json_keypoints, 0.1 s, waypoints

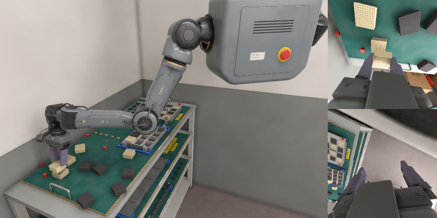R 560 -173 399, 0 0 -100, 0 -100 0, 94. L 78 771 96, -17 13 -98, -62 -79 0, 46. Base. Camera -725 455 656, 90 -15 -41, -18 -98 -3
{"right": {"points": [559.7, -173.1, 519.1, 559.7, -116.2, 399.1, 559.7, -230.2, 399.2]}, "left": {"points": [97.8, 755.0, 213.2, 57.5, 744.6, 95.9, 98.3, 796.7, 95.9]}, "base": [0.0, 0.0, 0.000]}

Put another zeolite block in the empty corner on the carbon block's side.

{"right": {"points": [559.2, -173.3, 518.5, 559.2, -116.3, 398.5, 559.2, -230.3, 398.4]}, "left": {"points": [165.7, 681.1, 213.1, 127.1, 673.8, 95.8, 164.7, 720.9, 96.0]}, "base": [0.0, 0.0, 0.001]}
